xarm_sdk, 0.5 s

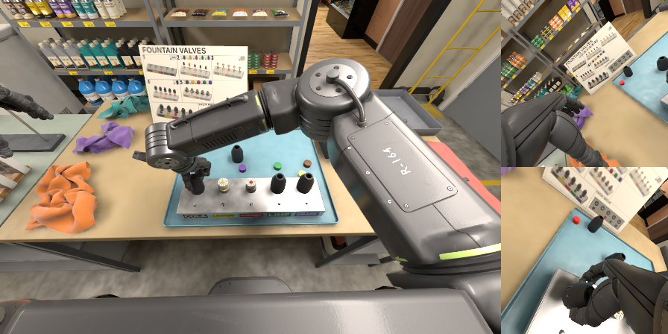R 406 156 87, -28 9 -96, 91 -28 -29, 39, tips 12 14 104, 21 65 105, 6 66 105, -8 35 47, -18 34 43. L 382 403 307, 0 0 -100, -100 0 0, 81, tips 13 10 103, 18 -89 104, 3 -89 105, -11 -90 102, -24 -88 86. Base. Head -1 53. Camera 127 2 528, 60 -2 -80, -2 -100 0
right.set_servo_cartesian([405.9, 156.4, 86.9, -163.0, -0.4, 72.9])
right.set_gripper_position(406)
right.move_thumb(12.5, 14.2, 104.2)
right.move_index(20.6, 64.7, 105.3)
right.move_middle(5.5, 65.9, 105.1)
right.move_ring(-8.4, 34.9, 47.3)
right.move_little(-18.0, 34.2, 42.8)
left.set_servo_cartesian([381.6, 402.9, 307.3, 179.9, -0.2, -90.0])
left.set_gripper_position(850)
left.move_thumb(12.6, 10.3, 103.3)
left.move_index(17.8, -89.0, 104.3)
left.move_middle(3.4, -89.5, 105.3)
left.move_ring(-10.6, -90.1, 102.1)
left.move_little(-23.7, -87.9, 85.8)
base.move(0.0, 0.0, 0.0)
head.move(-1.4, 53.0)

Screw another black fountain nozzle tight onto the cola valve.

right.set_servo_cartesian([405.0, 155.6, 86.6, -162.8, 0.0, 72.8])
right.set_gripper_position(420)
right.move_thumb(12.5, 12.9, 104.4)
right.move_index(20.7, 65.9, 105.5)
right.move_middle(5.3, 66.7, 105.4)
right.move_ring(-8.9, 35.2, 46.9)
right.move_little(-17.8, 34.3, 42.8)
left.set_servo_cartesian([381.7, 402.4, 307.3, 179.9, -0.2, -90.0])
base.move(-0.1, 0.1, 0.0)
